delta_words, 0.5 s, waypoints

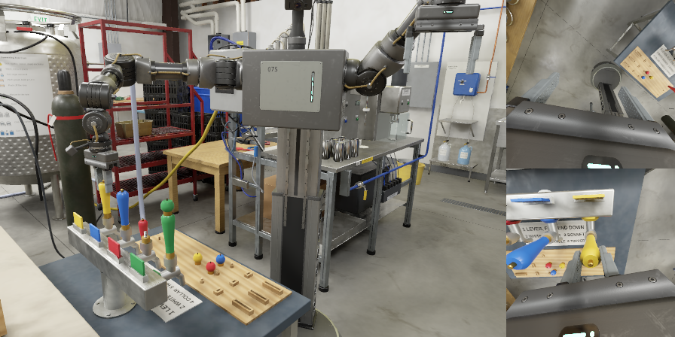R -467 356 1060, 0 100 0, -84 0 54, 33. L 391 -16 773, 0 100 0, -95 0 31, 110. Base. Camera 655, 0 26 97, 100 -1 0

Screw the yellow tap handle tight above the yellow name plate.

R right 0 cw 70 close 33 L near 1 B499500500
